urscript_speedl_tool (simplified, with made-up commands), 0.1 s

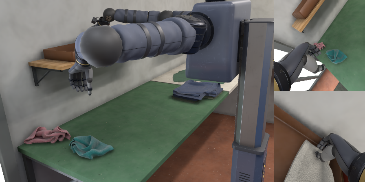R -280 218 1542, -19 97 13, -80 -23 55, 15, tips 16 34 123, 20 64 125, 4 63 124, -13 65 122, -28 65 110. L -216 314 976, 0 100 0, 51 0 -86, 41, tips 15 -19 124, 21 -75 125, 4 -75 125, -13 -75 122, -28 -78 109. Base. Camera 647, -2 32 95, 100 5 0

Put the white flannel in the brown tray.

right: speedl(in_tool([0.004, 0.014, -0.004, 0.00, 0.00, 0.00]), a=5)
right: rq_move(152)
right: set_thumb([-0.006, -0.037, -0.007])
right: set_index([0.019, 0.016, 0.013])
right: set_middle([0.000, 0.016, 0.005])
right: set_ring([0.000, 0.022, 0.000])
right: set_little([-0.008, 0.023, 0.000])
left: speedl(in_tool([0.000, 0.000, 0.000, 0.00, 0.00, 0.00]), a=5)
left: rq_move(145)
left: set_thumb([0.000, 0.000, 0.000])
left: set_index([0.000, 0.000, 0.000])
left: set_middle([0.000, 0.000, 0.000])
left: set_ring([0.000, 0.000, 0.000])
left: set_little([0.000, 0.000, 0.000])
set_base([0.000, 0.000, 0.00])
